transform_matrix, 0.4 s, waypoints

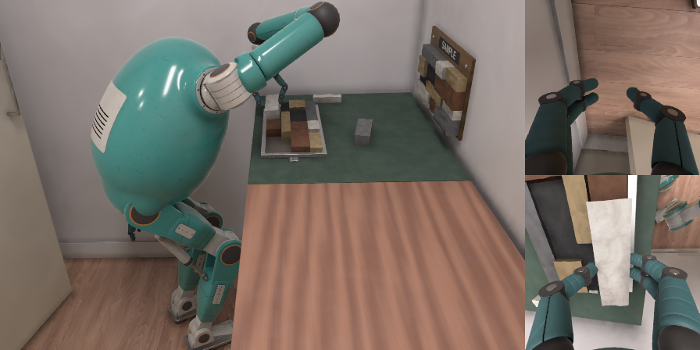R 360 20 863, 13 -9 -99, -85 49 -16, 40, tips 0 -29 145, 12 29 146, -12 29 146. L -118 397 248, -3 7 -100, -48 -88 -5, 40, tips 0 29 146, 12 -28 147, -12 -28 147. Base. Camera -418 -1427 1484, 39 78 -49, 88 -47 -3
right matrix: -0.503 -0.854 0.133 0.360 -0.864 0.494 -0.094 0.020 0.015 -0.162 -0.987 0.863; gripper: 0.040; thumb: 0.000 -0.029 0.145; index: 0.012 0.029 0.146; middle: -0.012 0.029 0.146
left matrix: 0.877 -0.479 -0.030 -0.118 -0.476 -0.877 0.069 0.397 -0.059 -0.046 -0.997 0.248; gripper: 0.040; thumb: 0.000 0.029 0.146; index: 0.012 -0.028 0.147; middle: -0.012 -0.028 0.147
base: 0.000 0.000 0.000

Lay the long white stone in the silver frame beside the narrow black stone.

right matrix: -0.502 -0.854 0.134 0.359 -0.865 0.493 -0.094 0.013 0.014 -0.163 -0.987 0.855; gripper: 0.026; thumb: 0.000 -0.005 0.136; index: 0.012 0.010 0.141; middle: -0.012 0.010 0.141
left matrix: 0.877 -0.479 -0.029 -0.118 -0.476 -0.876 0.072 0.397 -0.060 -0.049 -0.997 0.248
